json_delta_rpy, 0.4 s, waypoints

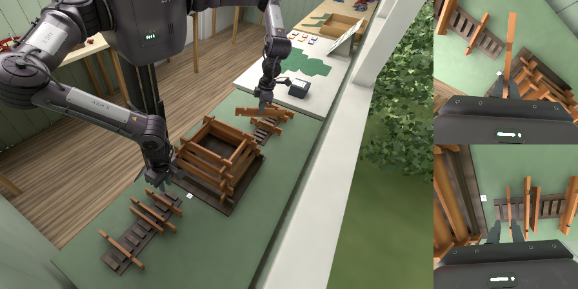R 431 -235 151, 0 0 -100, 24 -97 0, 22. L 437 291 237, 0 0 -100, 72 -69 0, 9. Base. Camera 854 -427 850, -47 50 -73, 69 72 5

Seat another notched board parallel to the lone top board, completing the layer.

{"right": {"position": {"x": 1.7, "y": -74.5, "z": -66.4}, "rotation": {"roll": 0.0, "pitch": -0.1, "yaw": 0.0}}, "left": {"position": {"x": 20.2, "y": -104.8, "z": 27.3}, "rotation": {"roll": -0.1, "pitch": 0.5, "yaw": 20.8}, "grip": 0.00}, "base": {"forward": 0.1, "left": -0.1, "turn_left": 0.0}}
